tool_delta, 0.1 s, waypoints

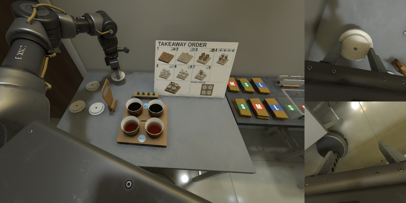R 578 318 -5, 0 100 0, 92 0 -39, 110. L -216 504 603, 0 100 1, 29 1 -96, 64. Base. Head 23 53. Camera 1379, 0 80 61, 100 0 0

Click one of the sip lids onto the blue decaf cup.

R500501501 L530565472499500499497 B500500500 E497500
